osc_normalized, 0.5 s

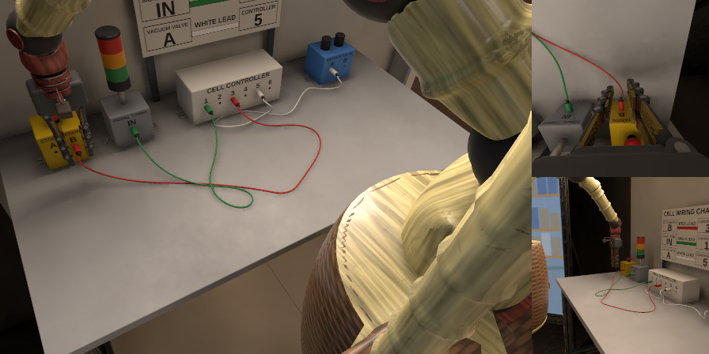R 682 368 96, 1 1 -100, -1 100 1, 28. Base. Camera -58 388 729, 56 -39 -73, -51 -85 7

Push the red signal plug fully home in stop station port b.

[-0.426, -0.004, 0.242, 0.000, 0.000, 0.000, 0.58, 0.000, 0.000, 0.000]
